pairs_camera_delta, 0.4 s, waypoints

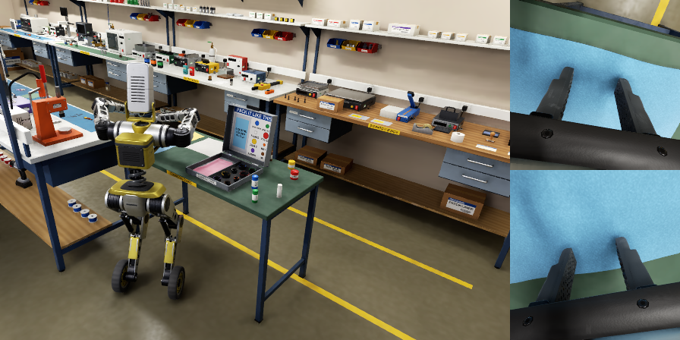R -657 -156 2494, -5 90 44, 61 -33 73, 45. L -804 -210 2591, -5 90 44, 61 -32 73, 47. Base. Camera 1019, 5 -90 -44

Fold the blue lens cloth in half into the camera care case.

R: position x=-1 y=+9 z=+5 rotation rx=+0.1 ry=+0.0 rz=+0.1 | L: position x=-1 y=+9 z=+5 rotation rx=+0.1 ry=+0.0 rz=+0.0 grip=-3 | base forward=+0 left=+0 turn_left=+0.0
